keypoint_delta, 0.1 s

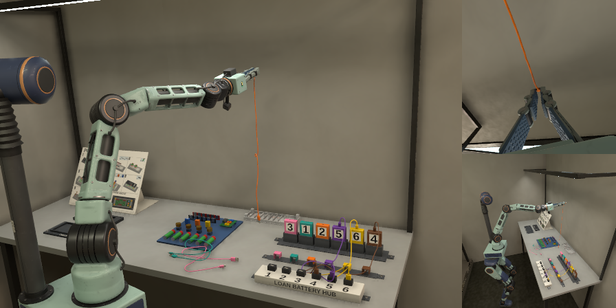R 74 146 1729, 56 -17 81, -82 -1 57, 9. Base. Camera 1644, -2 26 97, 100 6 0

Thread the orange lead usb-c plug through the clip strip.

R500500500492500505508500495 B500500500
